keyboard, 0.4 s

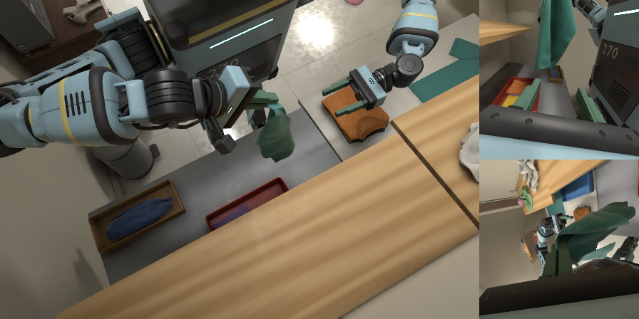R 30 492 321, 77 56 32, -51 83 -23, 2. L 216 706 447, -93 14 -35, -35 4 94, 65. Base. Camera 1045, -5 93 37, 100 6 0

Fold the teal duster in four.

R> d4 r13 w1 k1 e2 j2 L> a1 f17 w2 k2 q4 j6
